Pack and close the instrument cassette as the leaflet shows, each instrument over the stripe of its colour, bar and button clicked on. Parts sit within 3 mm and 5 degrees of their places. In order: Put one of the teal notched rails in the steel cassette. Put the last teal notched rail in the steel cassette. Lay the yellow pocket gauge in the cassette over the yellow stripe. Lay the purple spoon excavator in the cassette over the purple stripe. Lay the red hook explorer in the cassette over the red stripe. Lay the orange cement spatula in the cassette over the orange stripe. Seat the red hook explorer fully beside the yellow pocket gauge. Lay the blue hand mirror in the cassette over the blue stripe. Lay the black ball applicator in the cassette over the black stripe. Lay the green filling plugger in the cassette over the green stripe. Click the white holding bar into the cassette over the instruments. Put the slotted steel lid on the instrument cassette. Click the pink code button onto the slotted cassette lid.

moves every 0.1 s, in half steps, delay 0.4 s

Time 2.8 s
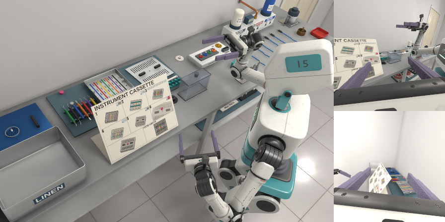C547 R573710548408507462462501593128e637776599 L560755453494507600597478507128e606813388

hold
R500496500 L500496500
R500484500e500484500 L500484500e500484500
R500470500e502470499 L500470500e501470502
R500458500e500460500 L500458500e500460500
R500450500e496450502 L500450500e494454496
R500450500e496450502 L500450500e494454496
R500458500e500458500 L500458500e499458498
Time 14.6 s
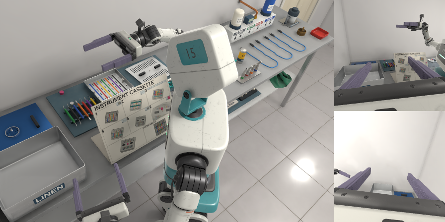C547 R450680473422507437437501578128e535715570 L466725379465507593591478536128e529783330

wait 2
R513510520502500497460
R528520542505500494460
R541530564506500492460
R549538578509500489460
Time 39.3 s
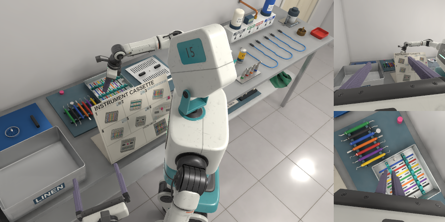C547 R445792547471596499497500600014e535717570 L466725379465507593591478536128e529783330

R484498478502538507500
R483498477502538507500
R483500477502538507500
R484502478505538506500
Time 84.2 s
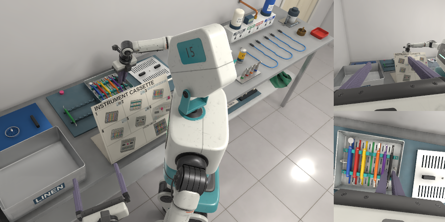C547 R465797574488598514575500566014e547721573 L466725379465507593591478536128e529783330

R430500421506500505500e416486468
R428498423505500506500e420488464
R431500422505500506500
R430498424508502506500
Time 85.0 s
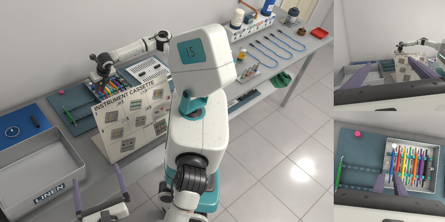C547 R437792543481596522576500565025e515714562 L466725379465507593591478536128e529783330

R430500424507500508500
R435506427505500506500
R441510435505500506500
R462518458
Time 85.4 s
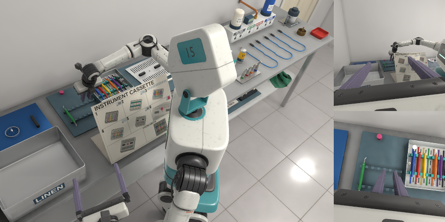C547 R421792525478594527577499564025e498714547 L466725379465507593591478536128e529783330

R483522482
R494514498502498501500
hold
hold
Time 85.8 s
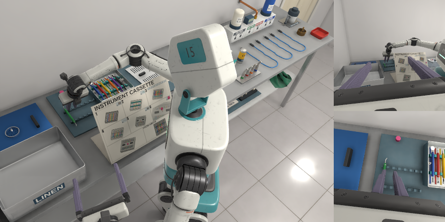C547 R407793509474591532577500563025e485717529 L466725379465507593591478536128e529783330

hold
R502510501499500502500
R503522500
R502528501
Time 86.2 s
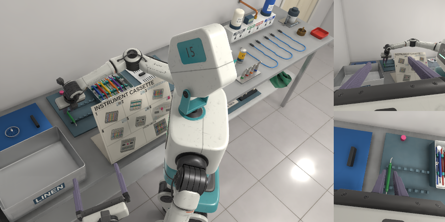C547 R405797507473591533577500564025e484719526 L466725379465507593591478536128e529783330

R500526500
R500522500
R500514500
R500506500
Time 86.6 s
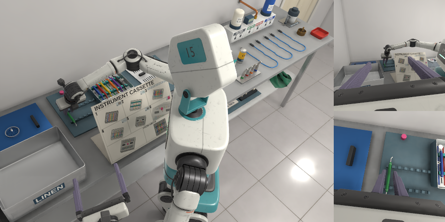C547 R405798507473591532577500564025e484720526 L466725379465507593591478536128e529783330

hold
R500500500500500500483
hold
hold
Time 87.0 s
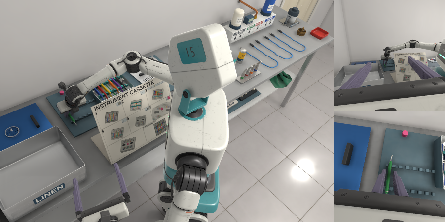C547 R405803507473591532577500564025e484722526 L466725379465507593591478536128e529783330

hold
hold
hold
hold
R500500500500500500497
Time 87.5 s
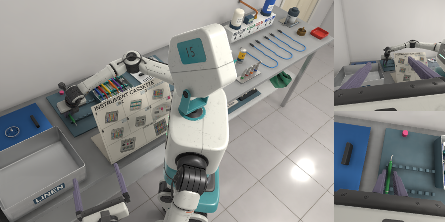C547 R405804507473591532577500564012e484722526 L466725379465507593591478536128e529783330

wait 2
R501472498e502480501
R503444502e507462510
R516442525
R535460550
R545478570
R553494579
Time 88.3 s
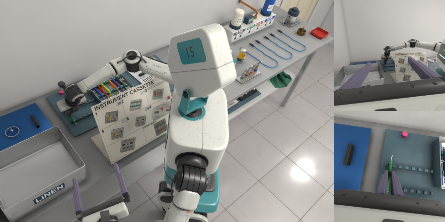C547 R405799507472590532577501564010e484721526 L466725379465507593591478536128e529783330

R555500580
R556500581
R555502583500498500500
R554502581
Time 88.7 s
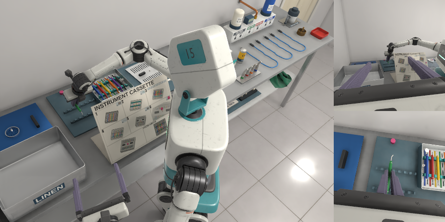C547 R413792519472590532577501564010e490714537 L466725379465507593591478535128e529783329

R555500580e570496553
R556500581500500497500
R556500581
R555502580501500498500
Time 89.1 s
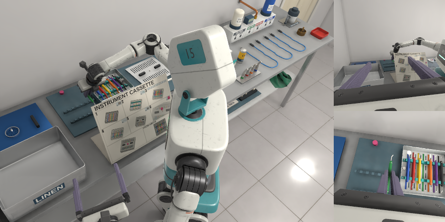C547 R424792534472590532576501565010e504714553 L466725379465507593591478535128e529783330

R552504577
R547508571
R532514547
R516518522
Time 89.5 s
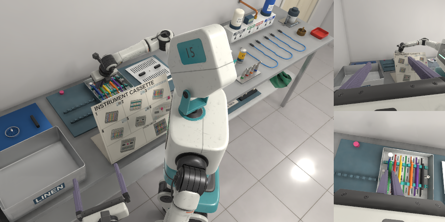C547 R438792555472591532576501565010e521715564 L466725379465507593591478535128e529783330

R505512506
hold
R500500500
hold
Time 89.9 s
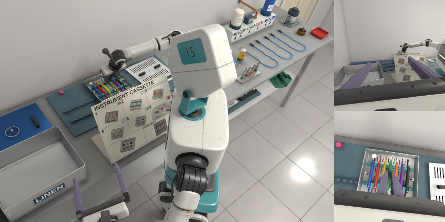C547 R446794567472591532576501565010e534718570 L466725379465507593591478536128e529783330

R500502500
R497512500
R497522500
R500526500500498500500
R500526500
R500520500
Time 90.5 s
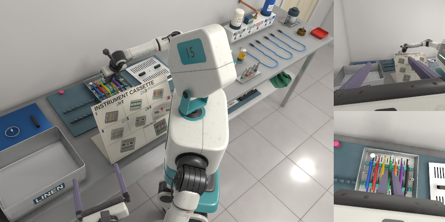C547 R447795568472591532576500565010e535718570 L466725379465507593591478536128e529783330

R500514500500500500504
hold
hold
hold
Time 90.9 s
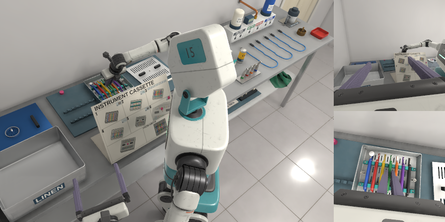C547 R446801568472591532575500566010e533719570 L466725379465507593591478536128e529783330

hold
hold
hold
hold
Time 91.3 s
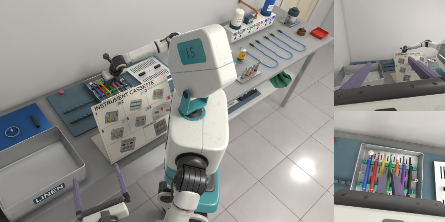C547 R446803568472591532575500566014e533720570 L466725379465507593591478536128e529783330

R498470499
R503444500500498500500e513484503
R525448507502488501500
R547468514503474502505
R558484517504466505500
R563496516504464505500
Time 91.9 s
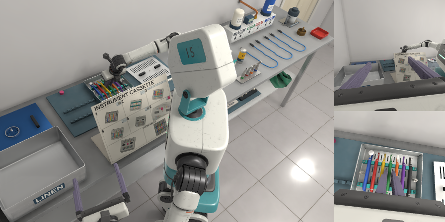C547 R446800568472591532575500566014e534719570 L466725379465507593591478536128e529783330

R565500517504464505500
R565500517502464504500
R565500517502462504500
R565500517502462504500e603532471
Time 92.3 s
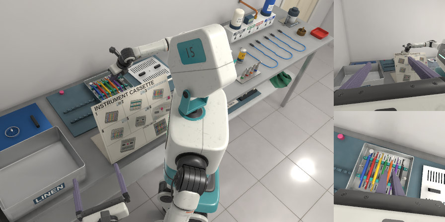C547 R453792570466589529566500575014e550720573 L466725379465507593591478535128e529783330

R566502515501462506500
R565502514502462507500
R566500515502462507500
R566500515501462506500e564520459
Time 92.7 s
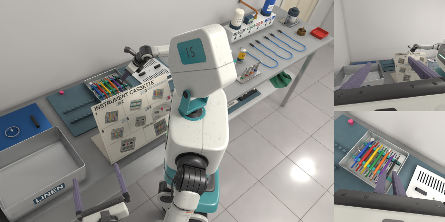C547 R469792574454587519539500592019e574727570 L466725379465507593591478535128e529783330

R565500517501462506500e552522462
R565500517501462506500e537520468
R568500517499462504500e528518473
R568500517499462504500e519520479
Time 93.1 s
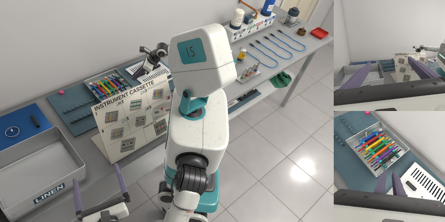C547 R482792577447585508515500599019e594732562 L466725379465507593591478536128e529783330

R566500515501462506500
R566500515498462506500
R567500518498462506500
R567502518498462506500
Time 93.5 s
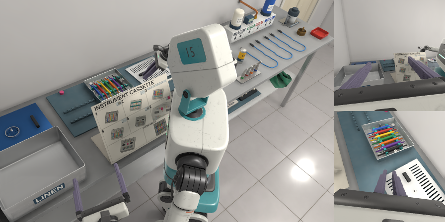C547 R499792581443582490483500599019e604737554 L466725379465507593591478536128e529783330

R563508516499462504500e483508512
R557516514498466503500e481504515
R538524509499476502500e483504512
R519524505500488500500e490502507
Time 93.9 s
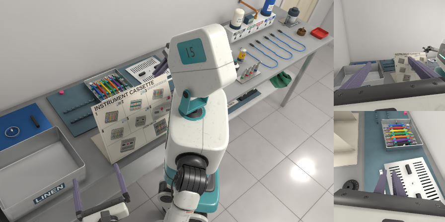C547 R514791585445579473456500590019e606740551 L466725379465507593591478536128e529783330

R506516502
hold
hold
hold
